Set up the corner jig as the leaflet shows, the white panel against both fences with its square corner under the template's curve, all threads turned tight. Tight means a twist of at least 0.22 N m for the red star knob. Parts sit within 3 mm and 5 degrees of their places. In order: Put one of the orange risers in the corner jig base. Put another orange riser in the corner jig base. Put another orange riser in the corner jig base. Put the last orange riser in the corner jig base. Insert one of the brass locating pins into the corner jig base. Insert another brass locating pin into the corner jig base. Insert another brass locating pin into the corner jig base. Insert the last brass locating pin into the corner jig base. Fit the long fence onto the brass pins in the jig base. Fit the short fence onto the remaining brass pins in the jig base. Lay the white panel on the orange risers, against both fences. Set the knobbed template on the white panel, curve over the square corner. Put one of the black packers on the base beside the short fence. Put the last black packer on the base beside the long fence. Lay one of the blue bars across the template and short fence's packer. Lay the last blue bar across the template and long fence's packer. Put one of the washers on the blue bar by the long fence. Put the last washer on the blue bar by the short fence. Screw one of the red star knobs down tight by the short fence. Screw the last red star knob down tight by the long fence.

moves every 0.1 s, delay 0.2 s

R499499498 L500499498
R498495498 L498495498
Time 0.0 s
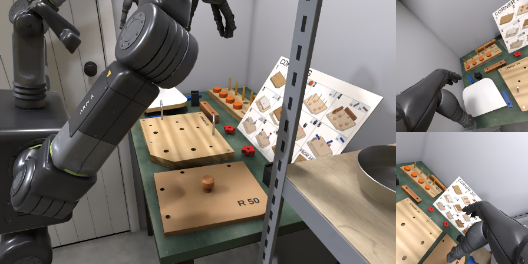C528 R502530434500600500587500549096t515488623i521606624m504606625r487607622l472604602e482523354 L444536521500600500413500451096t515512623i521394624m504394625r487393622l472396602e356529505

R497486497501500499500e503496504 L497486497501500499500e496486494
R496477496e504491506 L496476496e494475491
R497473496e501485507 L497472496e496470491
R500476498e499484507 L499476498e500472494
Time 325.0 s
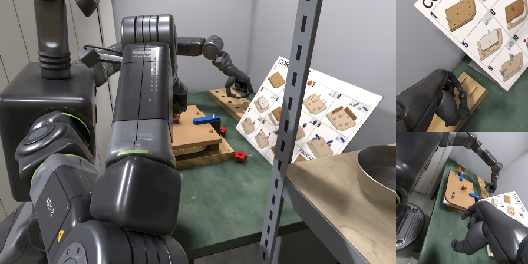C528 R478568377500600500506500600035t515512624i515581625m506543575r490540567l479539559e480558285 L537602508501600501400501500008t518470607i518437608m506456564r490459558l478458552e440556532

L465485460499499501500e487489502
L471485454
L480486450500499501500
L487487448500499501500
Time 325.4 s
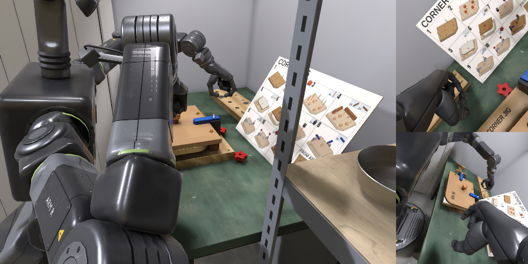C528 R478568377500600500506500600035t515512624i515581625m506543575r490540567l479539559e480558285 L520596493501600500400501499008t518470607i518437608m506456564r490459558l478458552e429553536

L491488448e525480484
L492488449500499500500
L493497458
L494506468
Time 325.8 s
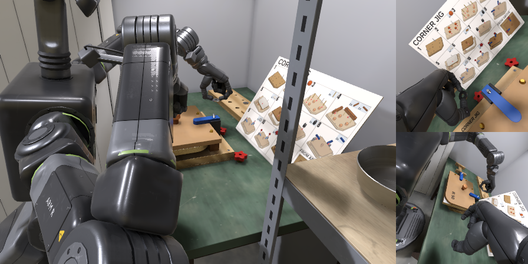C528 R479568377500600500506500600035t515512624i515581625m506543575r490540567l479539559e480558285 L514591471500600500400500497008t518470607i518437608m506456564r490459558l478458552e436547532

L496513482
L499515495
L499510501
L499503501499500500500
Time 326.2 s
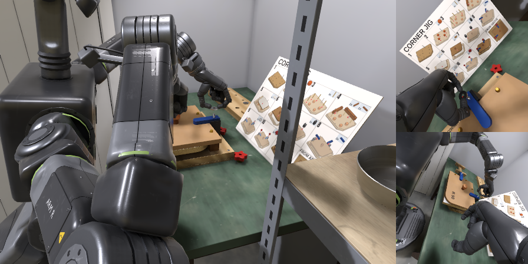C528 R479568376500600500506500600035t515512624i515581625m506543575r490540567l479539559e480558285 L512594460500600501400500497008t518470607i518437608m506456564r490459558l478458552e444544526

hold
hold
hold
L500500502500500501500
L500502503
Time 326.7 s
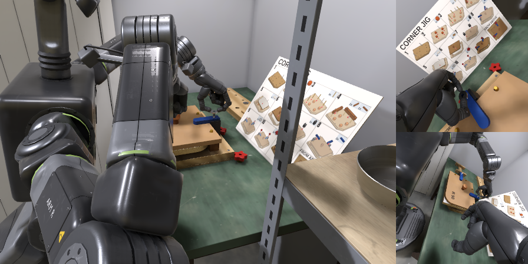C528 R478568376500600500506500600035t515512624i515581625m506543575r490540567l479539559e480558285 L512596460500600500400500497008t518470607i518437608m506456564r490459558l478458552e445545526

hold
hold
L499501500
L499503500
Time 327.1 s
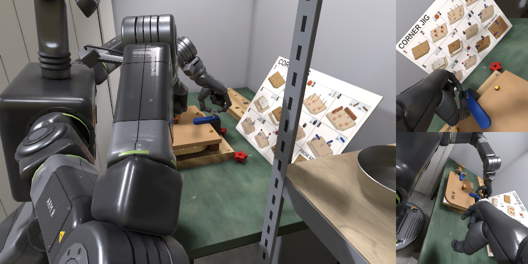C528 R479568377500600500506500600035t515512624i515581625m506543575r490540567l479539559e480558285 L512597460499600500400499497008t518470607i518437608m506456564r490459558l478458552e445546527

L499505500
L499505501
L499505501
L499505501
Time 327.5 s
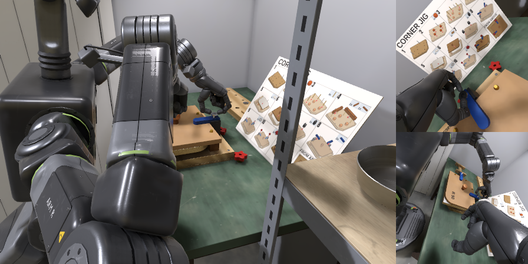C528 R478568376500600500506500600035t515512624i515581625m506543575r490540567l479539559e480558285 L512598460499600500400499497008t518470607i518437608m506456564r490459558l478458552e445546527

L499505500
L499505500
hold
L499498501
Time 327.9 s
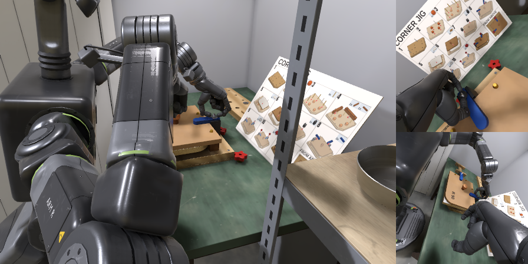C528 R478568376500600500506500600035t515512624i515581625m506543575r490540567l479539559e480558285 L512601460499600500400499497008t518470607i518437608m506456564r490459558l478458552e445548527

hold
hold
hold
hold
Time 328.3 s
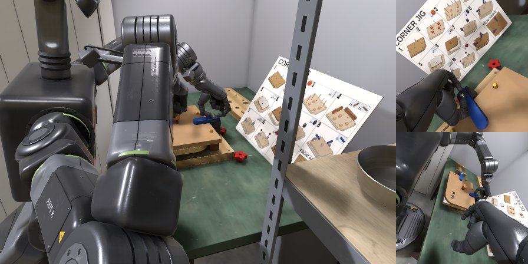C528 R479568376500600500506500600035t515512624i515581625m506543575r490540567l479539559e480558285 L512601460499600500400499497008t517470607i518437608m506456564r490459558l478458552e445548527

hold
Lt500499499i500503499
Lt500499500i500501500
L499498500t500501500i500499500
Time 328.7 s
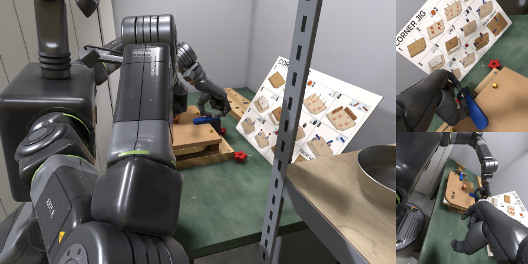C528 R478568376500600500506500600035t515512624i515581625m506543575r490540567l479539559e480558285 L512601460499600500400499497008t518470607i518437608m506456564r490459558l478458552e445548527

Lt500502500i500498500
Lt500503500i500497500
L499497501t499507501i499493499m500501504r500501502l500502502
L499486501i499493499m500500506r501502503l500501503
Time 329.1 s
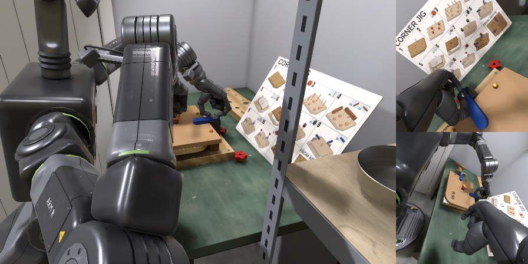C528 R478568377500600500506500600035t515512624i515581625m506543575r490540567l479539559e480558285 L512600460499600500400499497010t518471607i518436608m506456564r490459558l478458552e445548527

L500475504t499504500m500501507r500501506l500500504
L505478518500499500500t500501499m500500505l500500503
L510487534500497500500m500500504l500500503
L513498546500496500500r500500502
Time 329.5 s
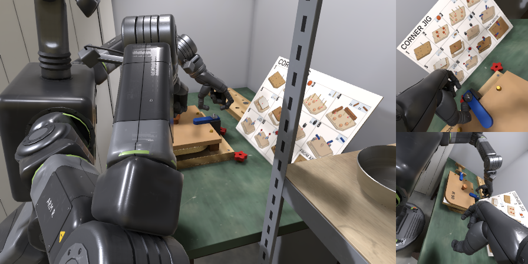C528 R479568376500600500506500600035t515512624i515581625m506543575r490540567l479539559e480558285 L513594462500600500400500497020t517478607i517429607m506457571r490460562l478459556e444546527

L515505550500496500500r500500502e481509512
L516509551500497500500
L517508550500496499500l501501501
L519508548500496499500
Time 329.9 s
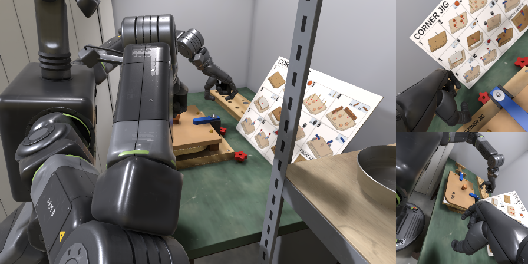C528 R478568377500600500506500600035t515512624i515581625m506543575r490540567l479539559e480558285 L519594481499600500400499491020t517478606i517428607m506456574r490460565l478460558e437549532

L521508548500496500500
L524508547500496500500l500501501
L527509546501496499500e509503497
L528509544501496499500
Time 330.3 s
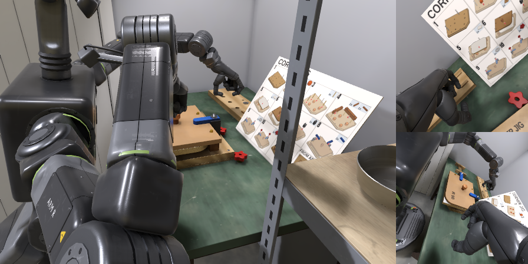C528 R478568377500600500506500600035t515512624i515581625m506543575r490540567l479539559e480558285 L529598502499600499401499485020t517478606i517428607m506456574r490460566l479460559e434554534

L530507542501496499500
L531508541501496499500
L530508539501496499500
L525513532500497499500
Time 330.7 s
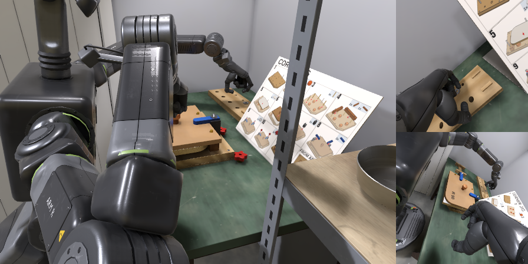C528 R478568377500600500506500600035t515512624i515581625m506543575r490540567l479539559e480558285 L542602521499600500402499480020t517478606i517428607m506456574r490460566l478461560e440556532

L518518523500498499500
L509518511
L503516503
L500509500
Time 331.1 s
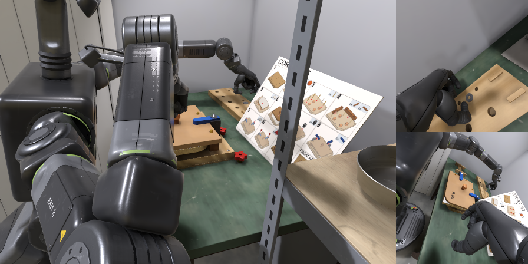C528 R479568377500600500506500600035t515512624i515581625m506543575r490540567l479539559e480558285 L552609534499600499403499476020t517478606i517428607m506456574r490460566l478461560e449561527

L499503499
hold
hold
hold
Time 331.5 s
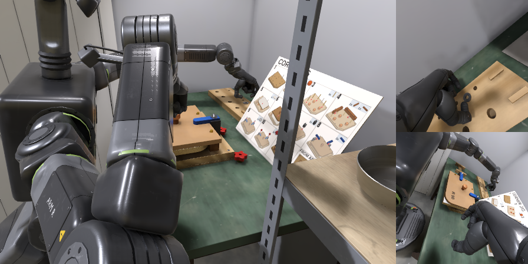C528 R478568377500600500506500600035t515512624i515581625m506543575r490540567l479539559e480558285 L552612534500600500403500476020t517478606i517428607m506456574r490460566l478461560e450563527

hold
hold
hold
L499498499
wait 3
L499500501
L499501502
L499502502
L499503501
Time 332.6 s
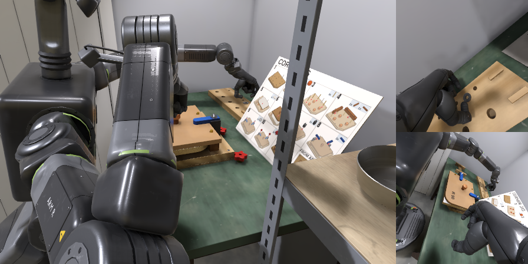C528 R479568377500600500506500600035t515512624i515581625m506543575r490540567l479539559e480558285 L552613534500600500403500476020t517478606i517428607m506456574r490460566l478461560e450563527

L499504500
L499504500
L499504499e500497499
L499504499e499499500
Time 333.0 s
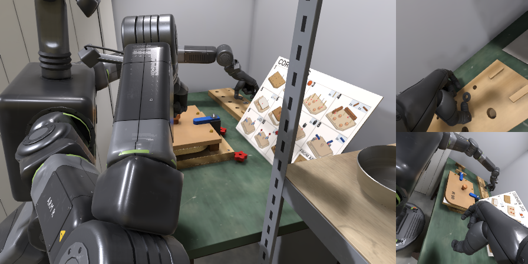C528 R479568377500600500506500600035t515512624i515581625m506543575r490540567l479539559e480558285 L552614535500600500403500476020t517478606i517428607m506456574r490460566l478461560e450564527

L499502499e500501500
L499504500
L499502500
L499505500
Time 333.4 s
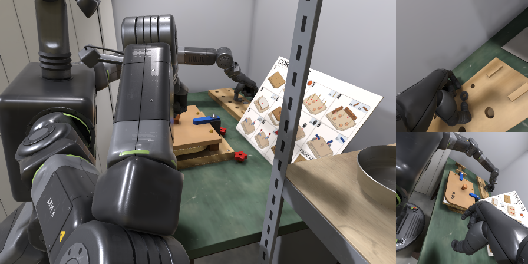C528 R479568377500600500506500600035t515512624i515581625m506543575r490540567l479539559e480558285 L552616534500600500403500476020t517478606i517428607m506456574r490460566l478461560e450564527

L499504500
L499503500
L499502500
hold
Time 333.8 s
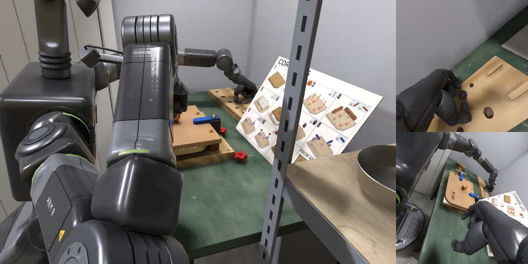C528 R479568377500600500506500600035t515512624i515581625m506543575r490540567l479539559e480558285 L552619534500600500403500476020t517478606i517428607m506456574r490460566l478461560e450565527

hold
L499499500
Li499500501
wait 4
Lt500495500i500505500
hold
hold
Li500505500
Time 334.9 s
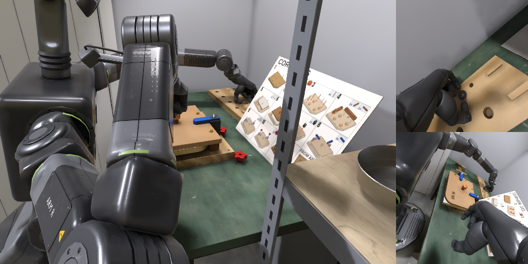C528 R479568377500600500506500600035t515512624i515581625m506543575r490540567l479539559e480558285 L552619535500600500403500476019t517477606i517430607m506456574r490460566l478461560e450565527

Lt500499500
Lt500498500i500504501
Lt501497500i500499500
Lt501496500i500499500
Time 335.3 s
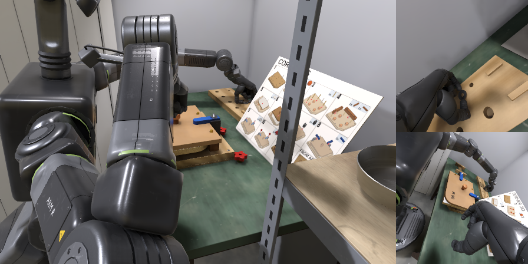C528 R479568377500600500506500600035t515512624i515581625m506543575r490540567l479539559e480558285 L552619535500600500403500476011t517472606i518435607m506456574r490460566l478461560e450565527

hold
Lt499500500
Lt500500499i501503499m500500499r500500499l501500499
Lt500499499i501505499m500500497r500500497l501500497
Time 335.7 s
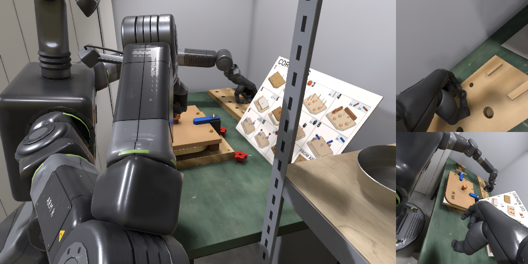C528 R478568377500600500506500600035t515512624i515581625m506543575r490540567l479539559e480558285 L552619535500600500403500476008t518469607i518435607m506456574r490460566l478461560e450565527

Li500504499
L499500499t500497499i500504499m500500497r500500497l501500497
Lt500496499m500500497r500500497l501499497
L499500500m500500497
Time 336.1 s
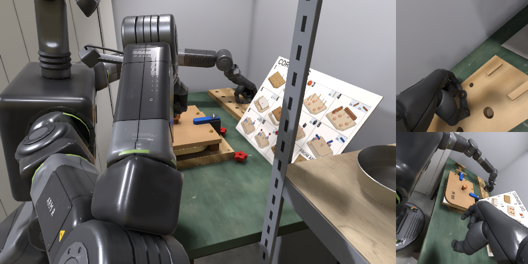C528 R479568377500600500506500600035t515512624i515581625m506543575r490540567l479539559e480558285 L552619535500600500403500476009t518470606i518436607m506456572r490460563l479461557e450565527

Lm500500497r500499497l500499498
hold
Lm500500497r500499498l500499498
hold
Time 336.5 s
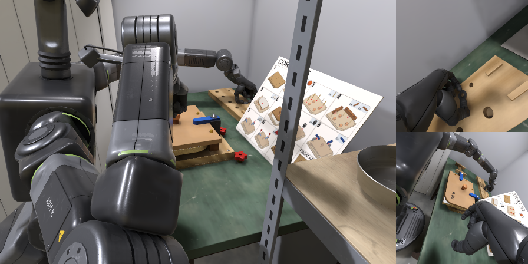C528 R479568377500600500506500600035t515512624i515581625m506543575r490540567l479539559e480558285 L552619534500600500403500476008t517470606i518436607m506456567r490460560l479460554e450565527

hold
L499496500m500499499r500499499
L499492500
L499485500
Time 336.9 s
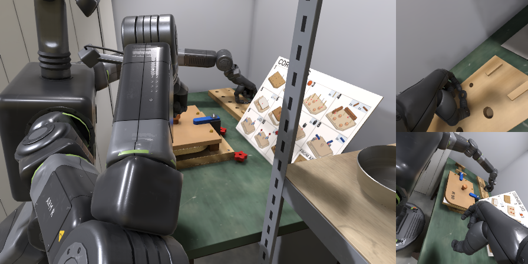C528 R479568377500600500506500600035t515512624i515581625m506543575r490540567l479539559e480558285 L552619534500600500403500476008t517470606i518436607m506456565r490459558l479459552e450565527

L498479500501499500500
L493471500501497500500
L487464501500494500500
L480458503500490500500
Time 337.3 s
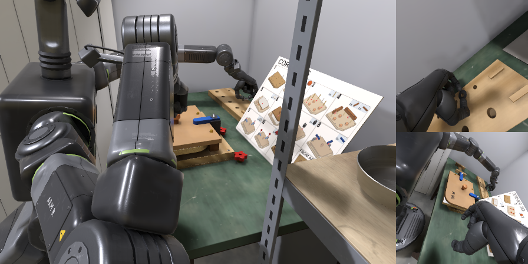C528 R479568377500600500506500600035t515512624i515581625m506543575r490540567l479539559e480558285 L552612535500600501403500475009t518470607i518436608m506455564r490458558l479459552e450563527

L474453503500488500500e479477508
L471452503500486500500e480474506
L470451503500486500500
L471450503500486500500
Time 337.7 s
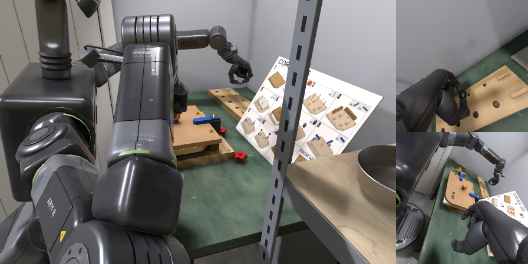C528 R478568377500600500506500600035t515512624i515581625m506543575r490540567l479539559e480558285 L543594536500600501408501460008t517469606i518437607m506455564r490458558l479459552e443555530

L471454503499486501500
L474456503499487501500
L477463502500489501500e490483498
L483482502500492501500
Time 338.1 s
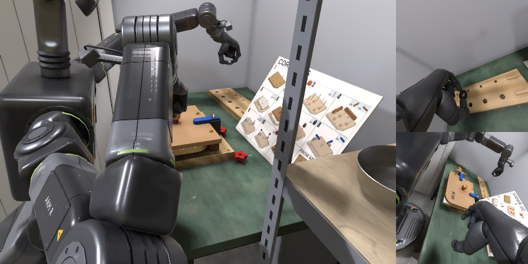C528 R478568377500600500506500600035t515512624i515581625m506543575r490540567l479539559e480558285 L531574538501600500419501442008t517469606i518437607m506455564r490458558l479459552e434546532

L489499501500495501500
L495505501
L498502500
hold
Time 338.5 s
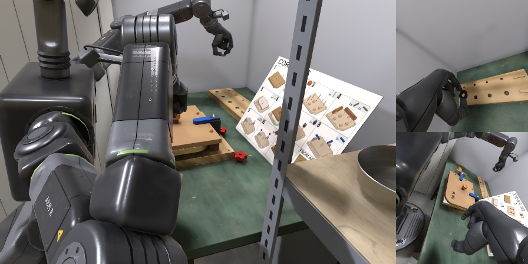C528 R478568377500600500506500600035t515512624i515581625m506543575r490540567l479539559e480558285 L524568539500600500425500434008t517469606i518437607m506455564r490458558l479459552e431542532

hold
hold
B495494500
B487483501
B478473502
